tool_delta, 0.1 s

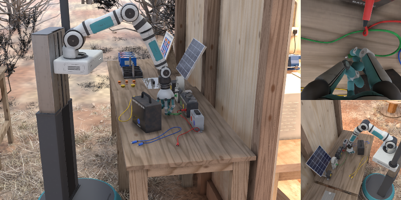R 93 866 2224, 6 99 -9, -61 -4 -79, 32, tips 0 32 91, 12 -7 147, 6 12 147, -16 22 108, 18 6 106. Base. Camera 897, 0 33 94, 100 1 0

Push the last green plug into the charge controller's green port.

R483507472500499474485t500496510i495513495m503485494r500500500l505502485 B500500500
